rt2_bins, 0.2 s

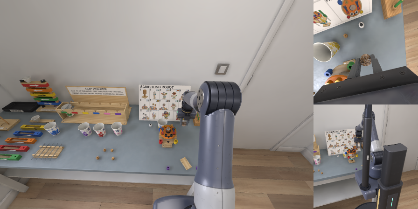R 577 -7 898, 1 -1 -100, -2 -100 1, 31. Base. Camera 27 157 1528, 76 3 -65, 5 -100 0

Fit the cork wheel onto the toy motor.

0 113 150 153 128 127 131 255 128 128 128
